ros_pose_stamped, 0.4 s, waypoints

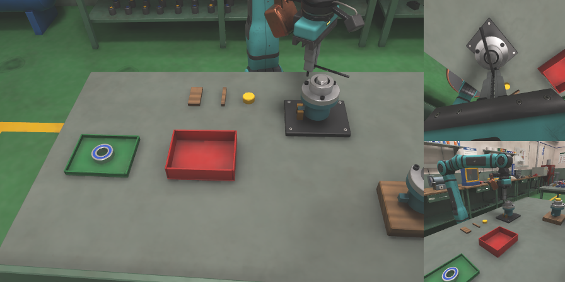R 460 121 155, 0 0 -100, 89 -46 0, 4. Camera 1178 55 662, -67 -16 -73, -16 98 -7
pose: {position: {x: 0.4600, y: 0.1206, z: 0.1546}, orientation: {x: -0.853, y: -0.522, z: 0.000, w: 0.001}}
gripper: {position: 0.0043}

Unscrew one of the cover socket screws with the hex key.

pose: {position: {x: 0.4606, y: 0.1210, z: 0.1403}, orientation: {x: -0.854, y: -0.520, z: 0.005, w: -0.002}}
gripper: {position: 0.0004}
